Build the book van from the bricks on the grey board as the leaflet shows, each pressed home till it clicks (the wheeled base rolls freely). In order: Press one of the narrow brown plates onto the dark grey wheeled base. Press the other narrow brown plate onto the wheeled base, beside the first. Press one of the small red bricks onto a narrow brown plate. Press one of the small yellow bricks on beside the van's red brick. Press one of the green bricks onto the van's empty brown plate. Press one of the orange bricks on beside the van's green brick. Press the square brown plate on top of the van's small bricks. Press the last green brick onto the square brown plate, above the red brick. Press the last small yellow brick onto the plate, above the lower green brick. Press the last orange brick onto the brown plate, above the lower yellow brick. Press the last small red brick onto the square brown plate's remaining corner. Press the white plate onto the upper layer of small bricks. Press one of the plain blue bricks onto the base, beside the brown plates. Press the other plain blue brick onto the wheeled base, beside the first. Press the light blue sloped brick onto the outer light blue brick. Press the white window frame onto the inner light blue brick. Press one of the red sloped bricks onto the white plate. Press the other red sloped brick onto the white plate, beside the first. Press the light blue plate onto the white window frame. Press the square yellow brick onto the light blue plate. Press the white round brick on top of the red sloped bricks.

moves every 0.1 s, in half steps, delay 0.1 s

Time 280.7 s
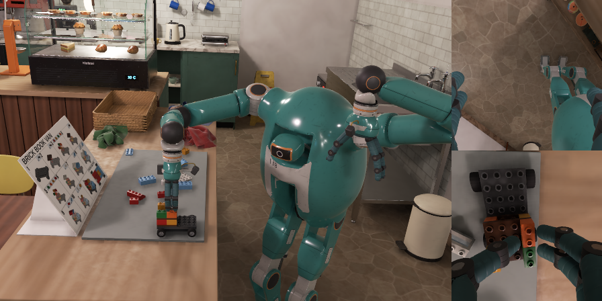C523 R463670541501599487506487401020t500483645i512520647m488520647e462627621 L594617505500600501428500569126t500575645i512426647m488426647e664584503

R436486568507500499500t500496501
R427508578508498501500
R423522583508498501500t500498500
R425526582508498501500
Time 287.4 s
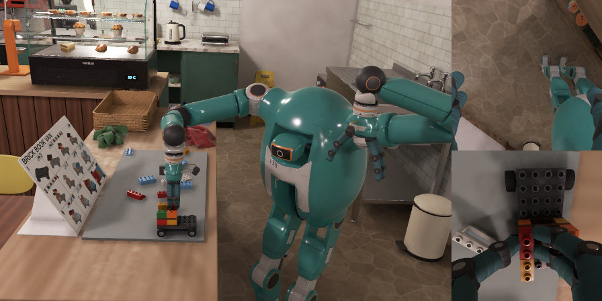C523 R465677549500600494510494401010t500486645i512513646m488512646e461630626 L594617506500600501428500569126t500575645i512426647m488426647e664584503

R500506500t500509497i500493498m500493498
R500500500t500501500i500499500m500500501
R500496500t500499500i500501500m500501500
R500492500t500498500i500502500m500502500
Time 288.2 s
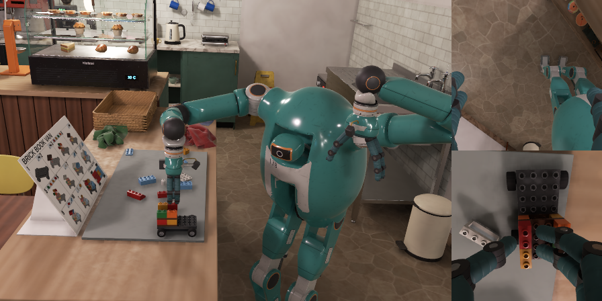C523 R465671550500600494510494401027t500477645i512521646m488521646e461627626 L594617506500600500428500569126t500575645i512426647m488426647e664584503

Rt500497500
hold
R500500500
hold
Rt500499500i500501500
Rt500492503i500508503m500507502
Rt500477505i500523505m500522504
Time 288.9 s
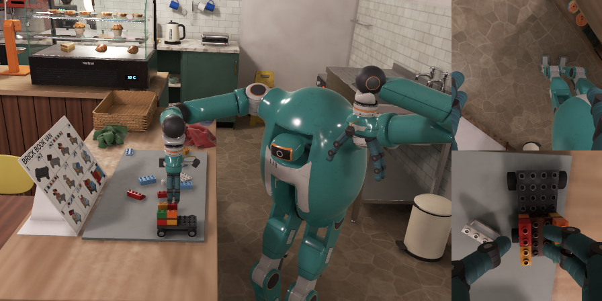C523 R465670549500600494510494401034t500474645i512525646m488525647e461627625 L594617506500600501428500569126t500575645i512426647m488426647e664584503

Rt500464503i500533503m500538502
Rt500461497i500539497m500539498
Rt500475496i500528495
Rt500486496i500516496m500514496
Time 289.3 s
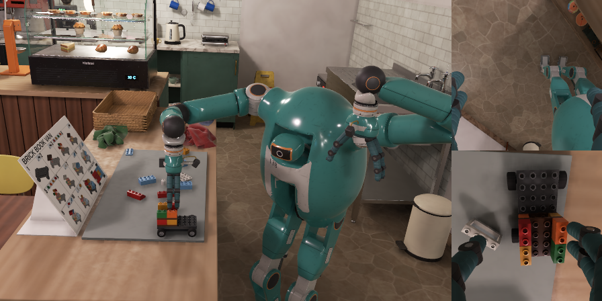C523 R465670549500600494510494401113t500434648i512564649m488565649e461627625 L594617506500600501428500569126t500575645i512426647m488426647e664584503

Rt500493498m500506498
hold
Rt500499500i500501500
R499496511500502500500t500510500i500491500m500491500
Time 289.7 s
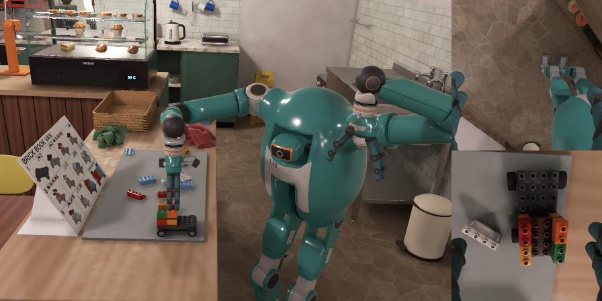C523 R465670549500600494510494401126t500424645i512573646m488574646e461627625 L594617506500600501428500569126t500575645i512426647m488426647e664584503

R499492531500506500500t500513500i500487500m500487500
R499494557500512500500t500511500i500488500m500488500
R498502585502518499500t500508500i500489500m500489500e485494581
R497512606503528498500t500507500i500488500m500488500
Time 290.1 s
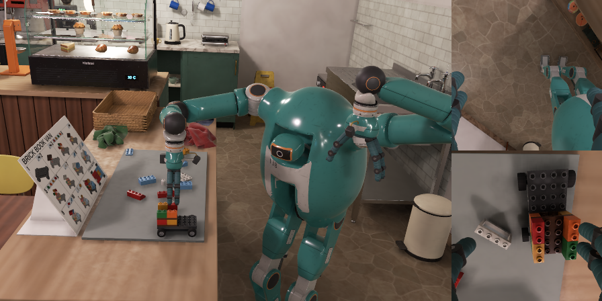C523 R465669559499600494503494400106t500437646i512560647m488560647e458626637 L594617505500600501428500569126t500575645i512426647m488426647e664584503

R499518618503538498500t500506500i500489500m500488500
R499522625503544498500t500506499i500489499m500489499
R498524626503546498500t500507499i500488493m500488493
R499526628503548498500t500508499i500488489m500488488
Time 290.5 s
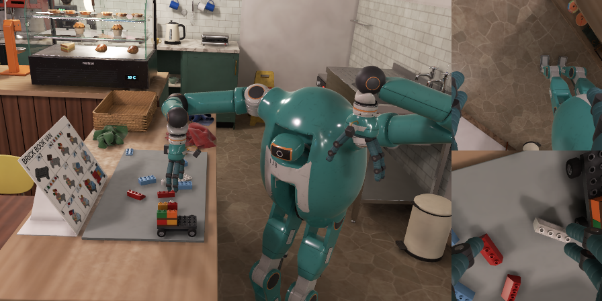C523 R464673585499600496474496404083t500446646i512546646m488546646e459624665 L594617506500600501428500569126t500575645i512426647m488426647e664584503

R499528628503550498500t500509499i500494493m500495493
R499528625505548496500t500509495i500496494m500497494
R498530624505544496500t500509492
R497528616502536496500
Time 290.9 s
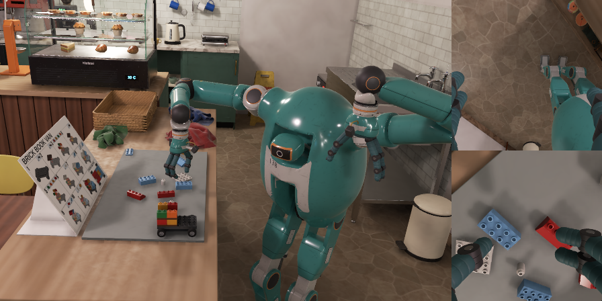C523 R464679613499600499441499420061t500457642i512535636m488536636e469609691 L594617506500600501428500569126t500575645i512426647m488426647e664584503

R499524602500528497500t500505493
R498518578502518499500t500504498i500499500m500499500
R498512552500510500500t500504501i500496499m500496499
R498506530500506500500t500500499i500501500m500499500
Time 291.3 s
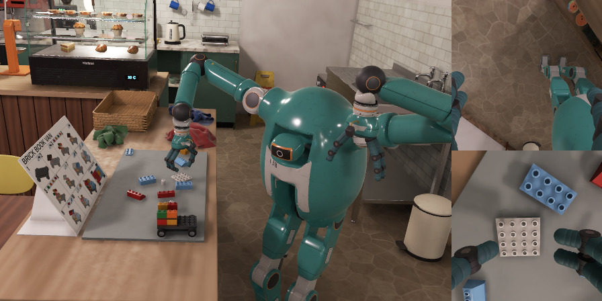C523 R463684634500600500427500432053t500464635i512534635m488535634e479588698 L594617506500600501428500569126t500575645i512426647m488426647e664584503

R498502514t500500497m500501500
Ri500502500
hold
hold
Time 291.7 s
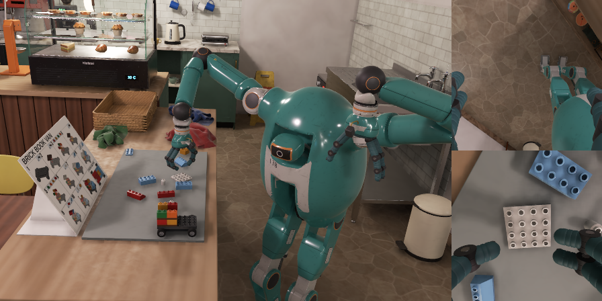C523 R463685636500600500426500433053t500465633i512534634m488534634e480587698 L594617506500600501428500569126t500575645i512426647m488426647e664584503

R498526497500498500500
R495548494
R498550497
R499540498
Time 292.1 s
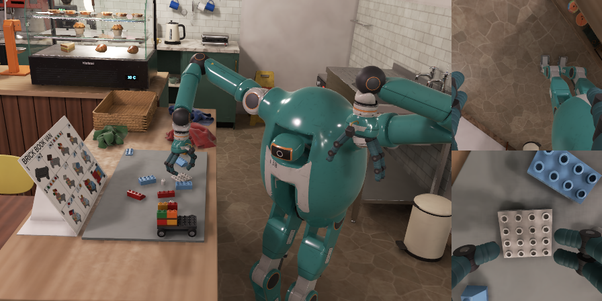C523 R463693636500600500426500433053t500465633i512534634m488534634e477595698 L594617506500600501428500569126t500575645i512426647m488426647e664584503

R500528500
R500516500
R500508500
hold
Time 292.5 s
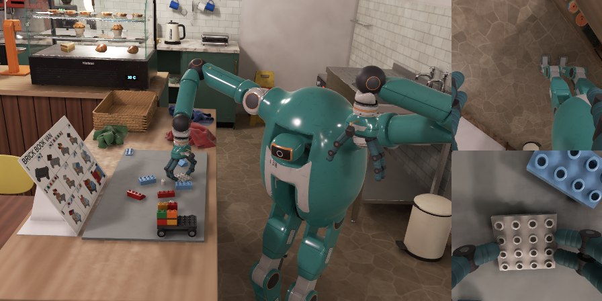C523 R463696636500600500426500432052t500465632i512534634m488535634e475599698 L594617506500600501428500569126t500575645i512426647m488426647e664584503

R499504498500500500500t500499502
R499504498
hold
Rt500503499i500496496m500496496
R500502500t500511497i500488496m500488496
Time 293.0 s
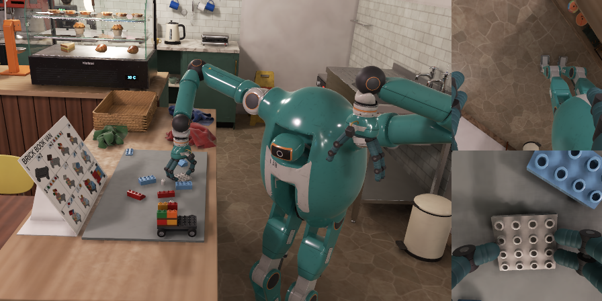C523 R463696636500600501426501432053t500465632i512534634m488535634e475599698 L594617506500600501428500569126t500575645i512426647m488426647e664584503

R500500500t500502500i500499501m500499501
Rt500504499i500498501m500498501
Rt500506499i500496500m500496500
hold
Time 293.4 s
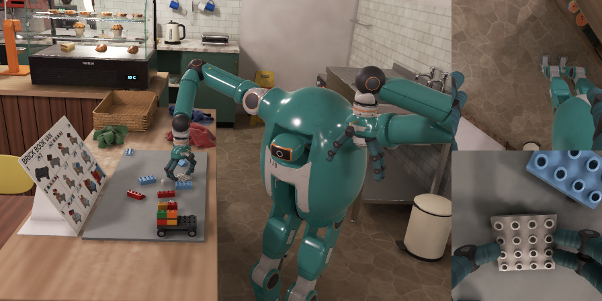C523 R463696636500600500426500432050t500466632i512534634m488533634e475599698 L594617506500600501428500569126t500575645i512426647m488426647e664584503

Rt500505498i500495498m500495498
hold
hold
R500494500
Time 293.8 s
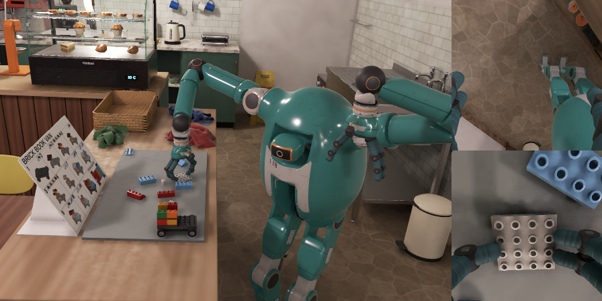C523 R463696636500600500426500432050t500466632i512533634m488533633e475599698 L594617506500600501428500569126t500575645i512426647m488426647e664584503

R499486498
R498472494500498500500
R499456486500494500500
R499442463500488500500
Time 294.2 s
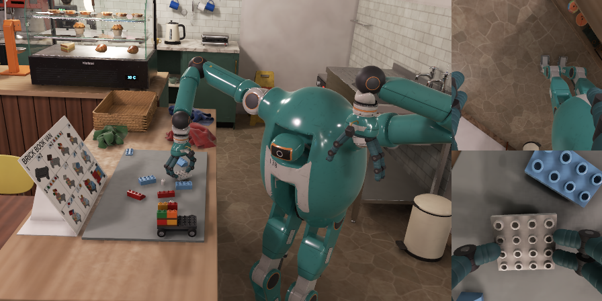C523 R462692635500600500427500432050t500466632i512533633m488533633e476596698 L594617506500600501428500569126t500575645i512426647m488426647e664584503

R499438434500482500500
R497444406500474500500e452580461 Le499500498
R495450387500468500500
R495460377501462502500
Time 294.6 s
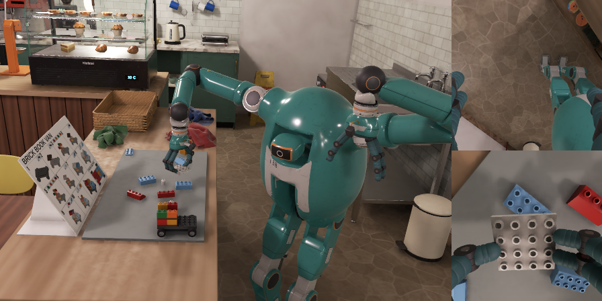C523 R462679618500600500439500421050t500466632i512533633m488533633e471604694 L594617506500600501428500569126t500575645i512426647m488426647e664584503

R496468376501460502500
R498474374500460503500
R498480374498458501500
R497486373500458500500
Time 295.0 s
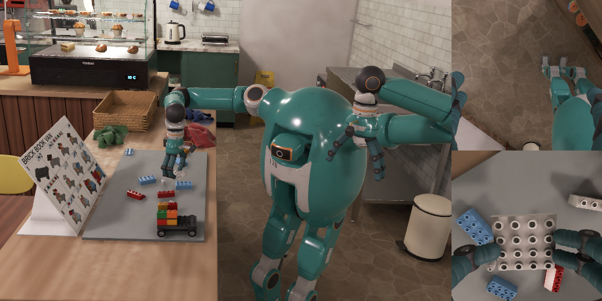C523 R461671587500600500470500405050t500466632i512533633m488533633e458625661 L594617506500600500428500569126t500575645i512426647m488426647e664584503

R497490373498462501500
R498494372498464501500
R498498374500468503500
R498502387500476503500
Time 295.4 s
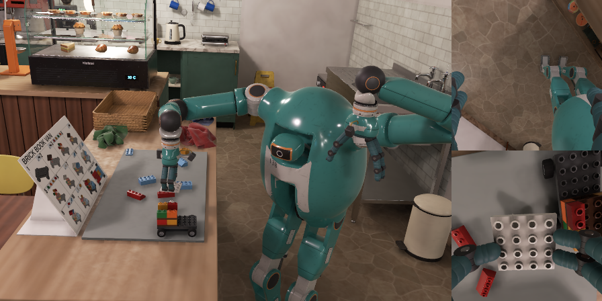C523 R461670559500600501497501400050t500466632i512533633m488533633e459627631 L594617506500600500428500569126t500575645i512426647m488426647e664584503

R498506407498482501500
R496512437497488502500
R496516462
R499510483497498500500
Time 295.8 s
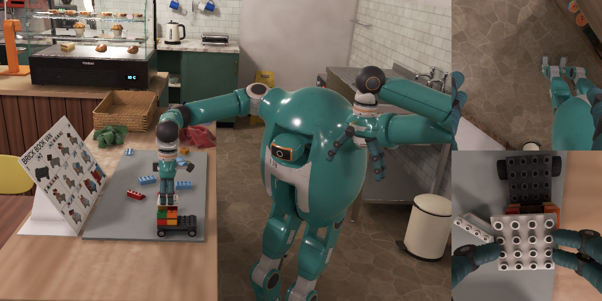C523 R461672544500600501506501400050t500466632i512533633m488533633e464627617 L594617505500600501428500569126t500575645i512426647m488426647e664584503

R501502494
hold
hold
R500508500502500499500
R502514499505500496500
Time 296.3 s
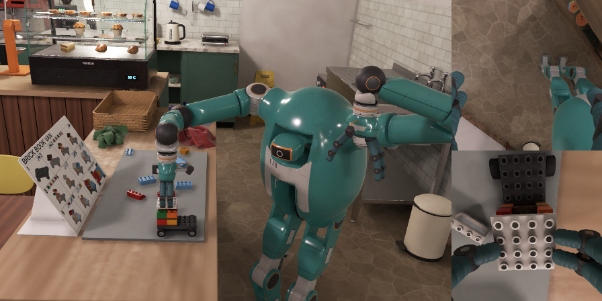C523 R461673543500600500507500400050t500466632i512533633m488533633e464627616 L594617506500600501428500569126t500575645i512426647m488426647e664584503

R502514499
R499508498
R500504500
hold
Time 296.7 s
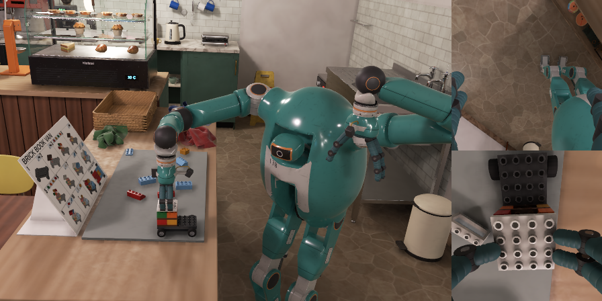C523 R461675543502600502507502400050t500466632i512533633m488533633e465628615 L594617505500600501428500569126t500575645i512426647m488426647e664584503

hold
hold
hold
R500502500
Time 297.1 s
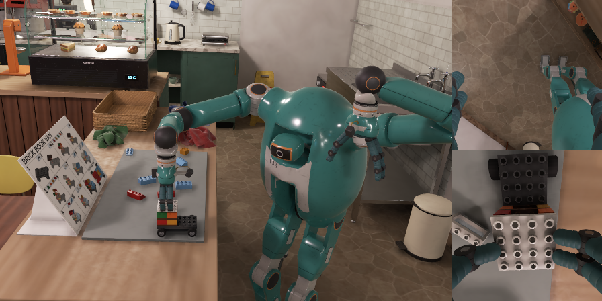C523 R461675543502600502507502400050t500466632i512533633m488533633e465628615 L594617506500600501428500569126t500575645i512426647m488426647e664584503

R500506500
R500514500
R500524500
R500530500
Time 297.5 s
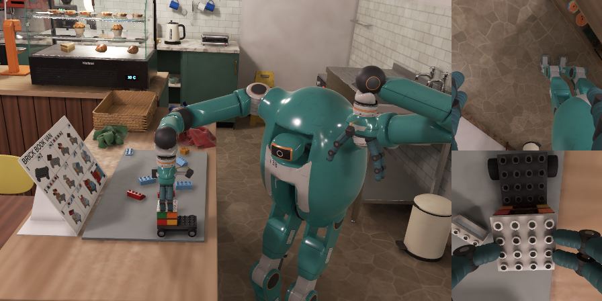C523 R461676543501600501507501400051t500465630i512533633m488533633e465628615 L594617506500600501428500569126t500575645i512426647m488426647e664584503

R498534501
R498530501
hold
hold
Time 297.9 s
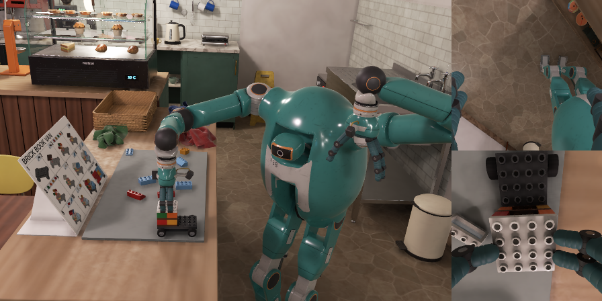C523 R461677543501600501507501400051t500465629i512533632m488533632e465629615 L594617506500600501428500569126t500575645i512426647m488426647e664584503

hold
R498514501t500505501i500497501m500497501
R498502501t500502500i500499500m500499500
R498496501t500499501i500500501m500500501
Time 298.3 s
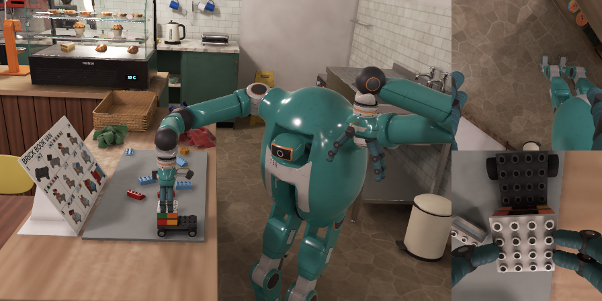C523 R461676543502600502507502400051t500465630i512533632m488533632e465629615 L594617505501600501428500569126t500575645i512426647m488426647e664584502

R498492501t500498501i500502503m500502503
R500478500t500496504i500504505m500504505
R500470500t500495508i500504507m500504507e496478498
R500482500t500497507i500504506m500504506e497482500
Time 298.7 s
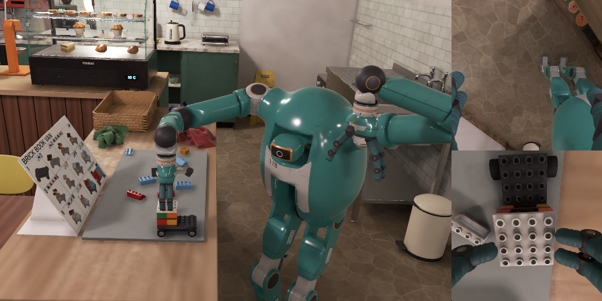C523 R461672543502600502507502400059t500461634i512537637m488537637e464626615 L594617506500600500428500569126t500575645i512426647m488426647e664584503

hold
Rt500501502
R500504500
hold
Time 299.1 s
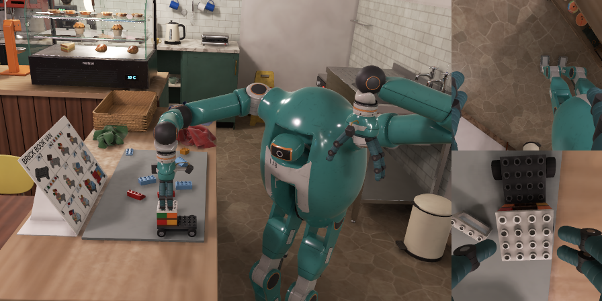C523 R461672543502600502507502400062t500460639i512540641m488540641e464625615 L594617506500600501428500569126t500575645i512426647m488426647e664584503

Rt500499500
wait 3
R500504500
hold
hold
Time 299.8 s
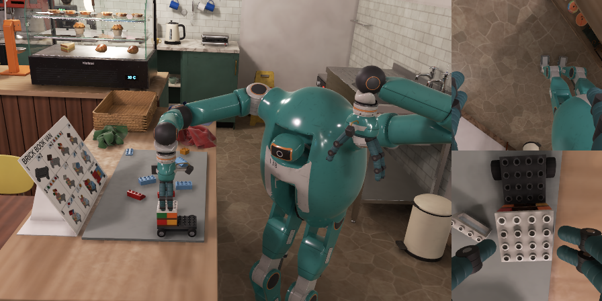C523 R461672543502600502507502400063t500459639i512540641m488539641e464626615 L594617506500600501428500569126t500575645i512426647m488426647e664584503

hold
Rt500498502i500502501m500502501
Rt500490505i500510504m500510504
Rt500478507i500521506m500517506
Rt500473504i500528504m500524505
Rt500478501i500518502m500521502
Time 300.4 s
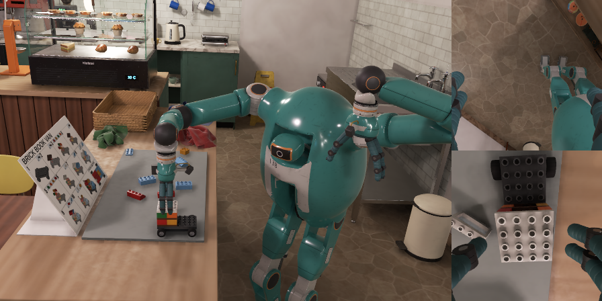C523 R461672543502600502507502400105t500438646i512561647m488558647e464626615 L594617506500600501428500569126t500575645i512426647m488426647e664584503

Rt500487499i500511500
Ri500506499m500508499
Rt500497500
Rt500499500i500502500
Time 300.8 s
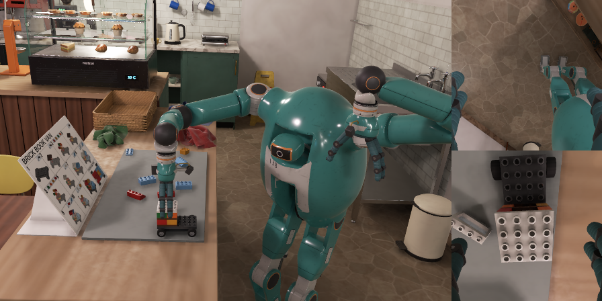C523 R461672543502600502507502400126t500425645i512573647m488573646e464626615 L594617506500600501428500569126t500575645i512426647m488426647e664584503

R502492506500502500500t500512500i500491500m500490500
R502476516500508500500i500487500m500487500
R502470539500518500500t500510499i500489500m500488500
R506478566500530500500t500508500i500489500m500489500e473480567
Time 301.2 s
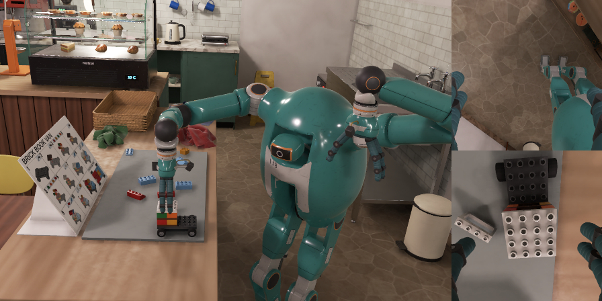C523 R461668547501600502500502400108t500437646i512562647m488561647e463624619 L594617505500600501428500569126t500575645i512426647m488426647e664584503

R508490591500544500500t500506500i500489500m500488500e470482592
R508496608500558497500t500506500i500489500m500488500e474494607
R511506614500568497500t500506500i500491500m500495500
R511514614502576499500t500507500i500496500m500496500
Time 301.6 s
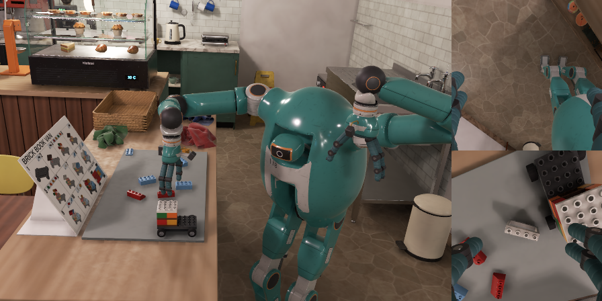C523 R463667569501600500460501409088t500444646i512549647m488549647e457622642 L594617506500600501428500569126t500575645i512426647m488426647e664584502

R509516612500578500500t500508500i500497500
R509522612500578500500t500499500i500497500m500496500
R512526613502576499500t500509500i500489499m500489499
R511530611502570499500t500503500i500499500m500499500
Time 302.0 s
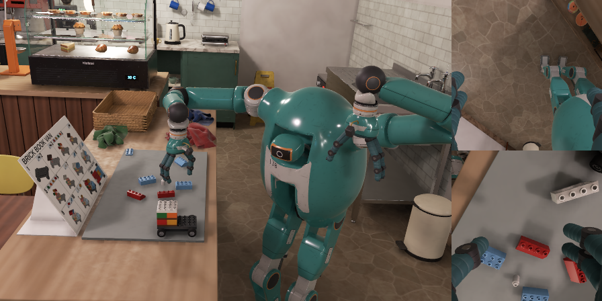C523 R465672594500600499415500447077t500450646i512544647m488543646e459619669 L594617506500600501428500569126t500575645i512426647m488426647e664584502

R509530599502558499500t500509499i500495500m500496500
R508530585502544499500t500499499i500505500m500505500
R505528565502530499500m500504500
R504524540502516499500t500497500i500504500
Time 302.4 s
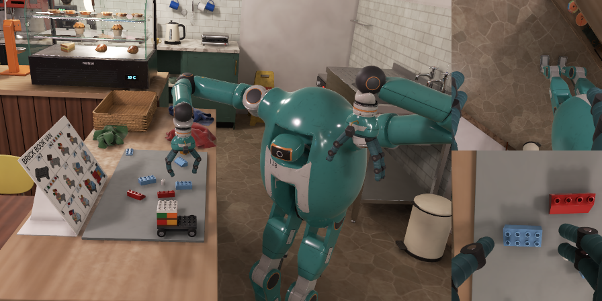C523 R467678613500600500402500479073t500454645i512544647m488544646e466610687 L594617506500600501428500569126t500575645i512426647m488426647e664584502

R500518520500508500500
hold
hold
R500500500
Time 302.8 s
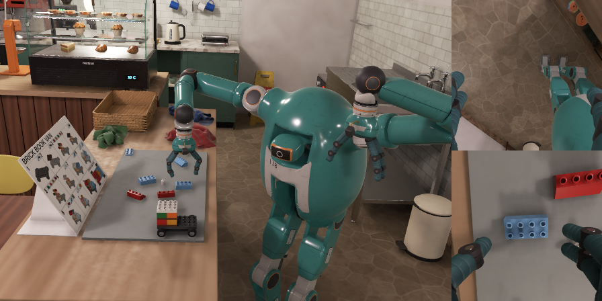C523 R467680616499600500402499482076t500453645i512546647m488546646e468608689 L594617506500600501428500569126t500575645i512426647m488426647e664584502

hold
R500514500
R499536498499502498500
R499550498
R500546500
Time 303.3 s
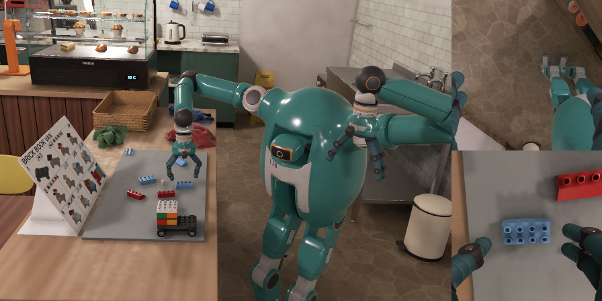C523 R467687616500600500401500483076t500453645i512546647m488546646e467612689 L594617506500600501428500569126t500575645i512426647m488426647e664584502

R500534500
R500522500
R500512500
R501506502
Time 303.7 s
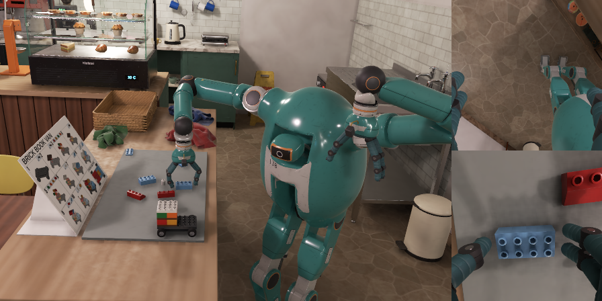C523 R467693616500600500401500483076t500453645i512546647m488546646e467615688 L594617506500600501428500569126t500575645i512426647m488426647e664584502

hold
R500500500
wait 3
R500498500
hold
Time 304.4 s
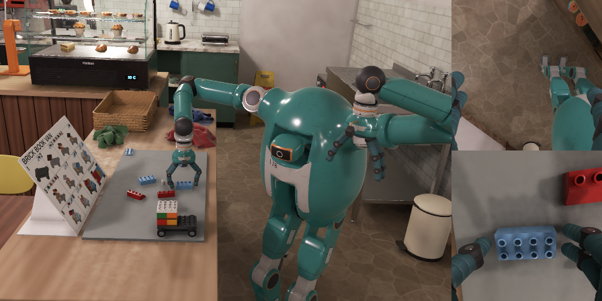C523 R467693616500600500401500483076t500453645i512546647m488546646e467615688 L594617506500600501428500569126t500575645i512426647m488426647e664584502

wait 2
Rt500509500i500492500m500491500
Rt500512500i500488500m500488500
Rt500512500i500488500m500488500
Rt500503500i500498500m500498500
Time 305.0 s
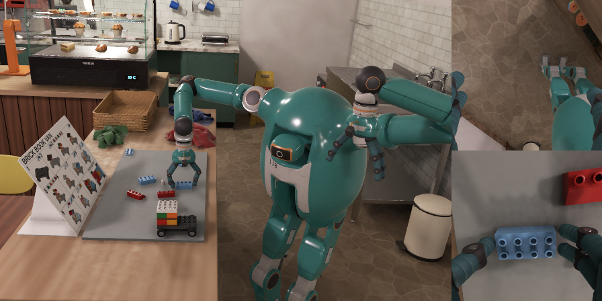C523 R467693616500600500401500483061t500460646i512538647m488538647e467615688 L594617506500600501428500569126t500575645i512426647m488426647e664584502

Rt500510498i500494499m500493499
Rt500521495i500485497m500485497
Rt500529492i500478495m500478495
hold
R499492498t500530492i500476495m500476495
